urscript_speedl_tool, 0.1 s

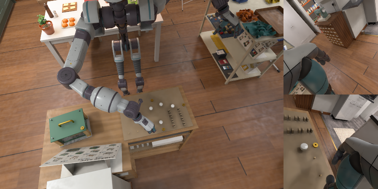R -12 1128 399, -9 99 7, 80 11 -58, 19, tips 24 31 133, 25 85 135, 8 54 93. L 573 800 978, 1 100 1, -96 1 27, 119, tips 22 14 152, 30 -130 154, 6 -130 154. Base. Camera 1210, -3 86 52, 100 4 0

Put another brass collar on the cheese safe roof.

speedl(in_tool([0.151, 0.215, 0.040, -0.02, -0.07, -0.41]), a=5) # right
rq_move(215) # right
set_thumb([0.000, 0.000, 0.000]) # right
set_index([0.000, 0.000, 0.000]) # right
set_middle([0.000, 0.000, 0.000]) # right
speedl(in_tool([0.000, 0.000, 0.000, 0.00, 0.00, 0.00]), a=5) # left
rq_move(0) # left
set_thumb([0.000, 0.000, 0.000]) # left
set_index([0.000, 0.000, 0.000]) # left
set_middle([0.000, 0.000, 0.000]) # left
set_base([0.000, 0.000, 0.00])
